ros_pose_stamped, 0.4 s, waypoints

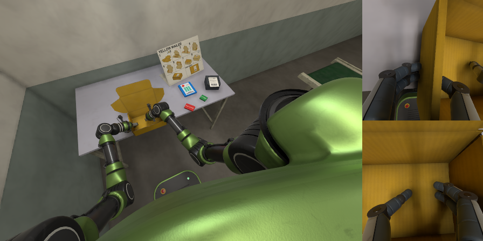R 623 -38 22, 44 -6 -90, 2 -100 8, 43, tips 0 -29 145, 12 30 146, -12 31 146. L 602 129 23, 37 -20 -91, -2 -98 20, 6, tips 0 12 141, 12 -10 143, -12 -11 143. Base. Camera 92 -27 820, 45 -21 -87, -42 -91 0
right_pose: {position: {x: 0.6225, y: -0.0379, z: 0.0219}, orientation: {x: 0.974, y: 0.019, z: 0.225, w: 0.036}}
right_gripper: {position: 0.0429}
right_thumb: {thumb_x: 0.0000, thumb_y: -0.0294, thumb_z: 0.1446}
right_index: {index_x: 0.0115, index_y: 0.0297, index_z: 0.1464}
right_middle: {middle_x: -0.0115, middle_y: 0.0314, middle_z: 0.1459}
left_pose: {position: {x: 0.6015, y: 0.1288, z: 0.0233}, orientation: {x: 0.977, y: 0.008, z: 0.187, w: 0.102}}
left_gripper: {position: 0.0055}
left_thumb: {thumb_x: 0.0000, thumb_y: 0.0120, thumb_z: 0.1411}
left_index: {index_x: 0.0115, index_y: -0.0099, index_z: 0.1430}
left_middle: {middle_x: -0.0115, middle_y: -0.0114, middle_z: 0.1433}
base: {forward: 0.0000, left: 0.0000, turn_left: 0.000}

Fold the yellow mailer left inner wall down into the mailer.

right_pose: {position: {x: 0.6200, y: -0.0397, z: 0.0089}, orientation: {x: 0.975, y: 0.020, z: 0.219, w: 0.040}}
right_gripper: {position: 0.0438}
right_thumb: {thumb_x: 0.0000, thumb_y: -0.0312, thumb_z: 0.1455}
right_index: {index_x: 0.0115, index_y: 0.0300, index_z: 0.1464}
right_middle: {middle_x: -0.0115, middle_y: 0.0297, middle_z: 0.1467}
left_pose: {position: {x: 0.6029, y: 0.1288, z: 0.0227}, orientation: {x: 0.980, y: 0.000, z: 0.190, w: 0.059}}
left_gripper: {position: 0.0000}
left_thumb: {thumb_x: 0.0000, thumb_y: -0.0071, thumb_z: 0.1330}
left_index: {index_x: 0.0115, index_y: 0.0036, index_z: 0.1383}
left_middle: {middle_x: -0.0115, middle_y: 0.0063, middle_z: 0.1370}
base: {forward: 0.0000, left: -0.0002, turn_left: 0.000}
